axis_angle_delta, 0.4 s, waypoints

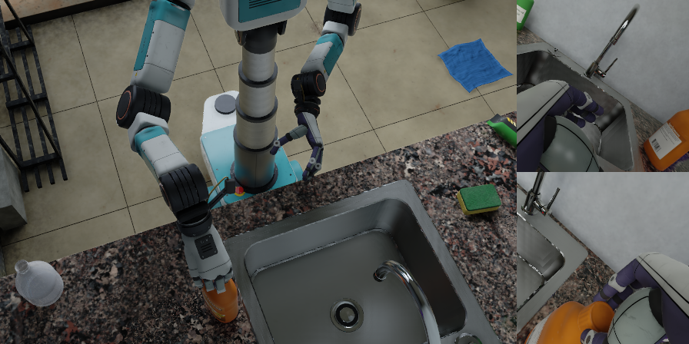R 660 -339 1163, -1 0 -100, 100 7 -1, 31, tips 16 23 122, 22 68 123, 3 70 123, -12 62 120, -28 64 108. L 419 -74 1044, 44 -86 -26, -89 -46 0, 87, tips 15 4 122, 21 -98 121, 4 -99 123, -12 -100 120, -28 -98 100. Camera 1021 -416 2249, -44 19 -88, 35 94 2

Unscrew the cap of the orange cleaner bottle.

right position: -3.9 3.4 4.1; rotation: 0.01 -0.05 -1.00 16.6; gripper: 1.6; thumb: 0.5 4.4 -2.3; index: -0.2 -3.0 -1.0; middle: 0.2 -1.6 -0.6; ring: 0.0 0.0 0.0; little: 0.0 0.0 0.0
left position: -0.1 0.0 0.1; rotation: -0.51 -0.84 -0.15 0.1; gripper: 8.8; thumb: 0.0 0.0 0.0; index: 0.0 0.0 0.0; middle: 0.0 0.0 0.0; ring: 0.0 -0.1 0.0; little: 0.0 -0.1 0.0
